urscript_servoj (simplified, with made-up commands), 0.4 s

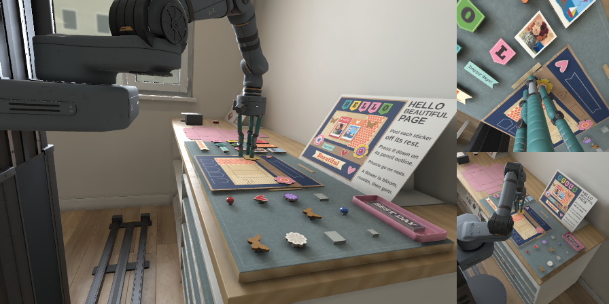R joints 27 -72 56 82 -13 50 -59, 511 235 39, 0 -1 -100, 100 1 0, 30. Torso joints 752. Base. Camera 218 -561 251, 26 93 -25, 97 -25 7
servoj([0.4772, -1.2577, 0.9687, 1.4326, -0.2307, 0.8703, -1.0264])
rq_move(196)
set_torso([0.752])
set_base([0.000, 0.000, 0.0000])

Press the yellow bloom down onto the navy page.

servoj([0.4766, -1.2548, 0.9456, 1.4412, -0.2319, 0.8876, -1.0328])
rq_move(195)
